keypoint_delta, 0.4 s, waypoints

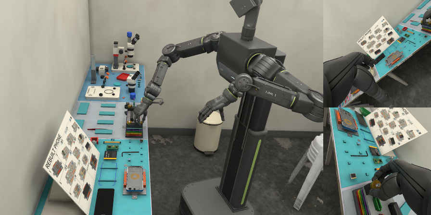R -53 915 1454, 0 100 0, -72 0 -69, 18, tips 11 24 104, 20 51 104, 5 57 106, -9 36 47, -18 35 43. L 256 629 1063, 0 100 0, 100 0 9, 81, tips 13 10 103, 18 -89 104, 3 -90 105, -11 -90 102, -24 -88 86. Base. Camera 1016, 4 48 87, 100 -7 0

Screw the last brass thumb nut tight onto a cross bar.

R499500500501501500501501500t501499500i500501500m500501500r500500500l501499501 L500500500 B500500500
